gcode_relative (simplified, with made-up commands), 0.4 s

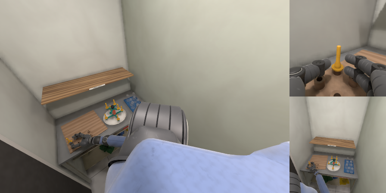R 849 -393 852, 98 16 -13, 16 -99 0, 30, tips 0 -27 176, 15 26 178, -15 26 178. Base. Head -77 38. Camera 72 -92 1760, 18 -77 -62, -97 -23 0

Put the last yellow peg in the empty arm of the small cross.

G91 G1 X37.3 Y5.2 Z-10.6 A0.0 B0.0 C0.0 S30.4
